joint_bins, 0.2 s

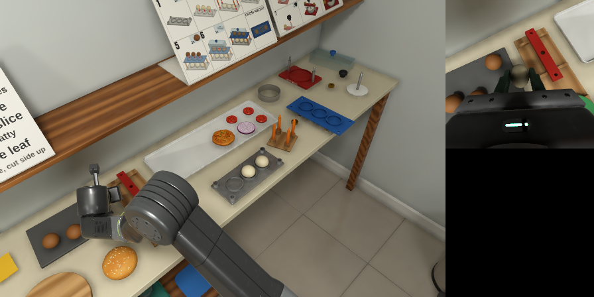R joints -44 54 69 -50 35 80, 682 400 88, 64 0 -77, 0 -100 -1, 40. Torso joints 440. Base. Camera -69 207 935, 69 -19 -70, -32 -95 -5

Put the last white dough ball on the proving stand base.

136 119 146 117 133 153 87 128 128 128 128
